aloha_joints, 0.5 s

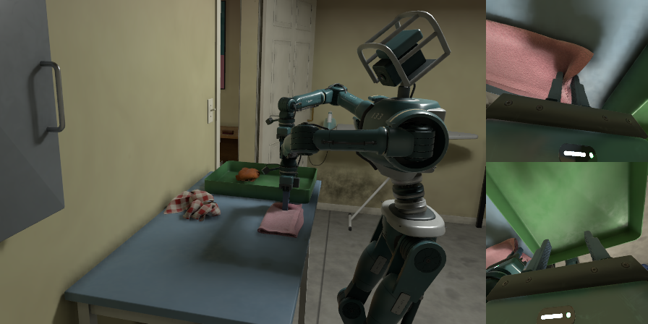R joints 123 68 -122 116 -80 83 -117, 395 -314 161, 0 1 -100, -33 -94 -1, 65. L joints 89 -5 -110 83 -91 79 -101, 393 -68 15, 3 14 -99, -16 -98 -15, 17. Torso joints 460. Base. Camera 459 1408 561, 6 -97 -25, -100 -7 2
[1.548, -0.086, -1.916, 1.445, -1.583, 1.371, -1.762, 0.16, 2.145, 1.181, -2.137, 2.021, -1.388, 1.452, -2.040, 0.59, 0.460, 0.000, 0.000, 0.000]

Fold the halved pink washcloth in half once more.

[1.545, -0.053, -1.924, 1.471, -1.594, 1.354, -1.766, 0.04, 2.144, 1.178, -2.136, 2.017, -1.387, 1.452, -2.041, 0.59, 0.460, 0.000, 0.000, 0.000]
